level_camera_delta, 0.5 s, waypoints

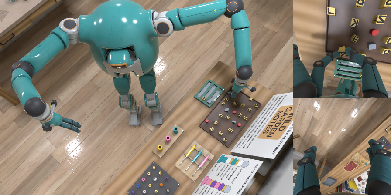R -500 1022 383, 0 100 0, 100 0 0, 126, tips 0 -75 146, 12 74 147, -12 74 147. L 333 1299 651, 1 100 5, -56 5 -83, 57, tips 0 16 146, 12 -104 128, -12 -13 147. Base. Camera 1361, -11 89 45, 99 12 0

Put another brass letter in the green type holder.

R500500500 L409491513491427499485t500495498i500500501m500507497 B500500500
